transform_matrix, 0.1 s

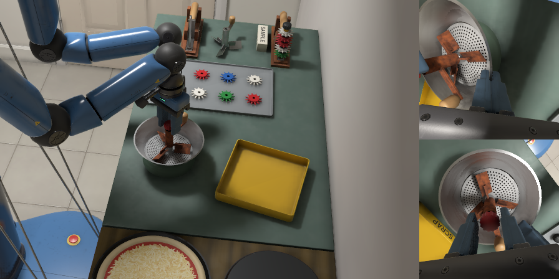R 437 100 134, 0 -1 -100, -84 54 0, 36. L 418 191 77, 11 -50 -86, -18 84 -51, 4. Base. Camera 622 -952 1217, -5 69 -73, 99 14 6
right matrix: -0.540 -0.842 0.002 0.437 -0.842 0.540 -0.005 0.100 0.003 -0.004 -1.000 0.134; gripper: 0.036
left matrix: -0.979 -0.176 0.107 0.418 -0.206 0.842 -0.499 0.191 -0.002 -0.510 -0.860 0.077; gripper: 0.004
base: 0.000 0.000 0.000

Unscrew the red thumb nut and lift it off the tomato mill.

right matrix: -0.859 -0.512 0.007 0.437 -0.512 0.859 -0.001 0.100 -0.005 -0.004 -1.000 0.133
left matrix: -0.979 -0.178 0.100 0.418 -0.204 0.855 -0.477 0.191 -0.001 -0.488 -0.873 0.076; gripper: 0.000
